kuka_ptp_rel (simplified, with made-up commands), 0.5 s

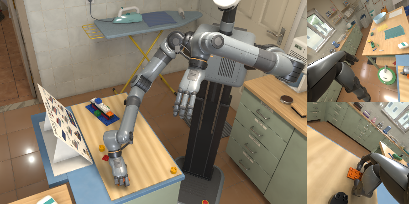R joints 22 32 -22 70 59 -50 -35, 619 -278 10, 0 1 -100, 77 63 0, 14, tips 17 24 108, 26 66 109, 6 44 72, -13 41 64. L joints 104 40 -62 75 -107 91 -124, 592 -44 538, 0 0 -100, -100 0 0, 96, tips 17 13 122, 29 -106 123, 6 -107 125, -18 -107 121. Torso joints 830. Camera 1415 114 1191, -75 -25 -62, -35 93 5

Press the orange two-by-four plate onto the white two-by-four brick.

R: PTP_REL {A1 -0.69, A2 0.80, A3 0.35, A4 2.38, A5 -0.48, A6 -1.00, A7 1.40}
R: GRIP(0.0)
R: SET_thumb({thumb_x 0.9, thumb_y 2.6, thumb_z -1.0})
R: SET_index({index_x 0.9, index_y -2.4, index_z -1.6})
R: SET_middle({middle_x 0.0, middle_y 0.1, middle_z -1.1})
R: SET_ring({ring_x -0.1, ring_y 0.0, ring_z -1.4})
L: PTP_REL {A1 0.01, A2 0.08, A3 0.03, A4 0.16, A5 0.02, A6 0.05, A7 0.08}
